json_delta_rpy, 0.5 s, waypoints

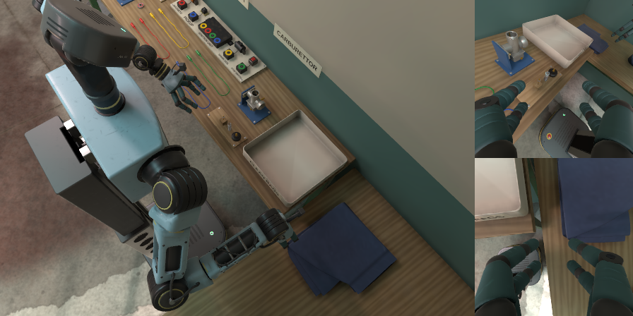R 290 -396 973, 29 -3 -96, -9 -100 0, 40, tips 19 -28 131, 19 28 131, -19 28 131, -19 -28 131. L 321 154 1031, 38 -70 -60, -75 -62 25, 79, tips 19 48 131, 19 -48 131, -19 -48 131, -19 48 131. Base. Camera 35 -499 2074, 24 33 -91, 81 -59 0

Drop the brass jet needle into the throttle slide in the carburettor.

{"right": {"position": {"x": 0.4, "y": -0.2, "z": -0.4}, "grip": 0.37, "thumb": {"thumb_x": 0.0, "thumb_y": -0.1, "thumb_z": 0.0}, "index": {"index_x": 0.0, "index_y": 0.8, "index_z": 0.0}, "middle": {"middle_x": 0.0, "middle_y": 0.1, "middle_z": -0.1}, "ring": {"ring_x": 0.0, "ring_y": 0.2, "ring_z": 0.1}}, "left": {"position": {"x": 47.0, "y": -48.7, "z": -34.1}, "rotation": {"roll": 19.6, "pitch": 16.5, "yaw": 12.0}, "thumb": {"thumb_x": 0.0, "thumb_y": 0.2, "thumb_z": 0.0}, "index": {"index_x": 0.0, "index_y": -0.3, "index_z": 0.0}, "middle": {"middle_x": 0.0, "middle_y": -0.3, "middle_z": 0.0}, "ring": {"ring_x": 0.0, "ring_y": 0.3, "ring_z": 0.0}}, "base": {"forward": -0.2, "left": 0.0, "turn_left": 0.0}}
